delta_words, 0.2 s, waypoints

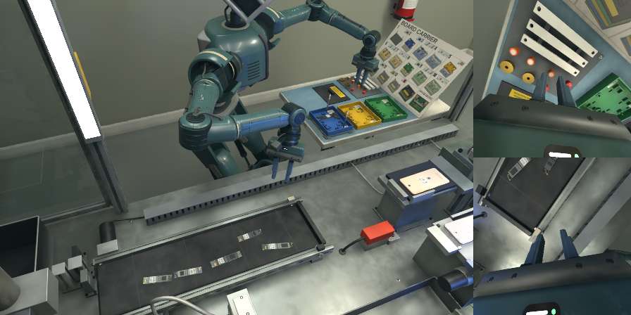R 135 800 745, -13 94 -32, -93 -1 36, 32. L 589 872 1438, 0 100 -1, 65 -1 -76, 20. Base. Camera 894, -1 69 72, 100 1 0

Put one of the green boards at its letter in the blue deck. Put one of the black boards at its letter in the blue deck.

R left 25 down 7 near 47 cw 14 L right 0 B500500500
